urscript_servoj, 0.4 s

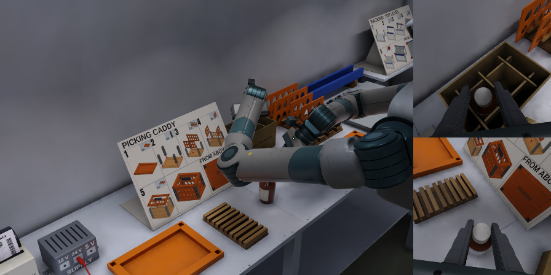R joints 59 25 -79 133 -146 81 52, 502 59 109, 45 49 -75, 73 -68 0, 33. L joints 65 5 -66 80 -138 68 28, 761 -146 124, 50 -41 -76, -63 -78 1, 46. Torso joints 760. Base. Camera -241 1135 985, 60 -63 -49, -74 -67 -3
servoj([1.0334, 0.4394, -1.3813, 2.3161, -2.5480, 1.4052, 0.9127]) # right
rq_move(190) # right
servoj([1.1304, 0.0939, -1.1534, 1.3979, -2.4004, 1.1854, 0.4879]) # left
rq_move(164) # left
set_torso([0.760])
set_base([0.000, 0.000, 0.0000])

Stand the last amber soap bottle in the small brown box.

servoj([1.1839, 0.4018, -1.2641, 2.3748, -2.3449, 1.5326, 0.9647]) # right
rq_move(209) # right
servoj([1.1815, 0.2201, -1.0976, 1.6416, -2.3155, 1.3363, 0.5368]) # left
set_base([0.000, 0.000, 0.0002])
